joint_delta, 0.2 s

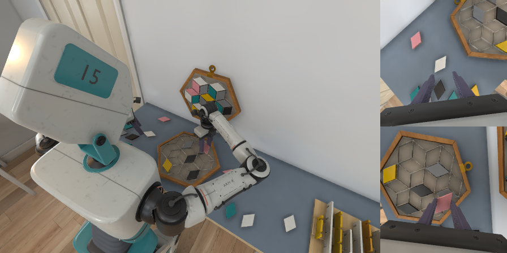R joints 83 38 -77 97 -94 100 -7, 476 -177 82, 0 -1 -100, 91 -41 0, 43. L joints 95 63 -92 123 -92 77 21, 422 215 85, 19 -16 -97, -65 -76 0, 58. Torso joints 313. Base. Camera -75 -358 834, 62 31 -72, 45 -89 0

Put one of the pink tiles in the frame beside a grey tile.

R503423494471492496553491 L509557488460518500420500 T501
